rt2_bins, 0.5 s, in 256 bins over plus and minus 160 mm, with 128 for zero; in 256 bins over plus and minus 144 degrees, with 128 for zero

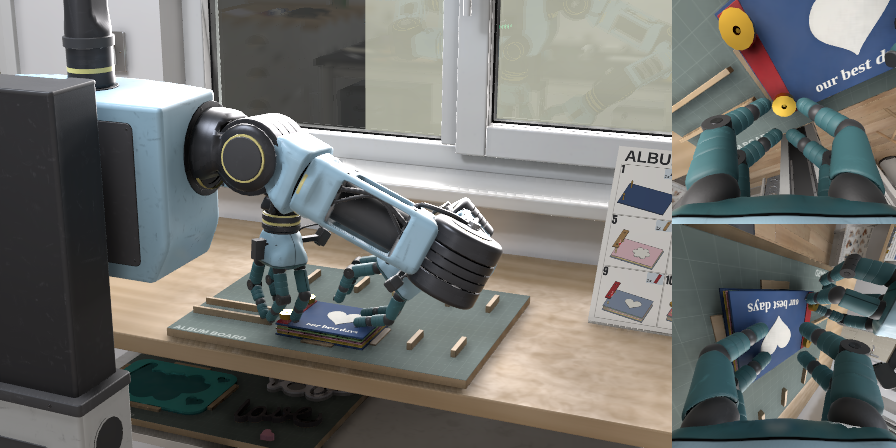R 362 -237 866, -6 76 -64, -6 64 77, 31, tips 19 -24 131, 19 24 131, -19 23 131, -19 -23 131. L 312 -126 854, -7 4 -100, -50 -87 0, 25, tips 20 20 131, 19 -21 132, -19 -9 128, -19 10 128. Base. Camera -1130 -885 1513, 87 40 -30, 41 -91 -1

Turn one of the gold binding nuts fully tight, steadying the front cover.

0 128 128 128 128 128 128 162 128 128 128 128 128 128 128 128 128 128 128 128 127 120 128 128 128 158 185 128 128 128 128 129 127 128 124 129 128 132 130 128 128 128
